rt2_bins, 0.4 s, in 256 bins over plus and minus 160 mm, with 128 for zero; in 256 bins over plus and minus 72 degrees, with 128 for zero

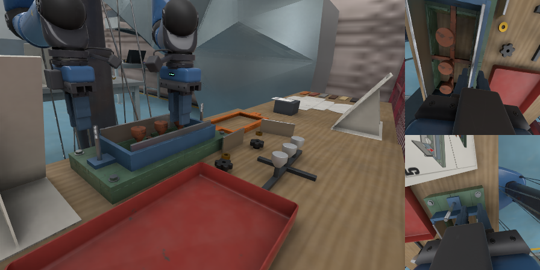R 278 -247 122, 0 0 -100, -100 8 0, 24. L 422 -74 127, 1 1 -100, 99 -11 1, 24. Base. Camera 754 -464 279, -52 78 -36, 82 57 5

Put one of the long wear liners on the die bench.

0 128 128 128 128 128 128 191 126 125 106 128 128 129 191 128 128 128
